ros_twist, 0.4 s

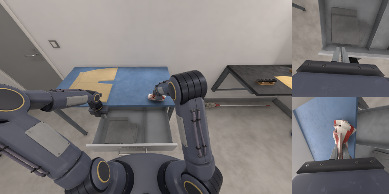R 616 -102 349, 55 0 -84, -84 0 -55, 12. L 410 299 337, 0 0 -100, 0 -100 0, 6. Base. Camera 52 0 960, 66 -1 -75, -1 -100 0

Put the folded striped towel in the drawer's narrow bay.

right_twist: {linear: {x: -0.055, y: -0.001, z: 0.054}, angular: {x: 0.00, y: 0.02, z: 0.00}}
right_gripper: {position: 0.007}
left_twist: {linear: {x: 0.000, y: 0.000, z: 0.000}, angular: {x: 0.00, y: 0.00, z: 0.00}}
left_gripper: {position: 0.008}
cmd_vel: {linear: {x: 0.000, y: 0.000}, angular: {z: 0.000}}
